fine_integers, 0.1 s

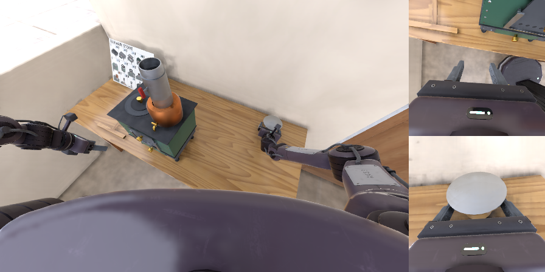R 627 -394 35, 83 -39 -41, -42 -91 0, 103. L 364 485 221, 32 -12 -94, -34 -94 0, 60. Base. Camera 121 4 762, 50 2 -86, 4 -100 0
62692,-39435,3472,23990,-5381,15537,10287,36429,48480,22067,29863,-5311,5302,5983,0,0,0

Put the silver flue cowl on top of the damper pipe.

63511,-39848,2996,24011,-5378,15507,10287,36432,48484,22058,29861,-5308,5306,5983,-7,13,1
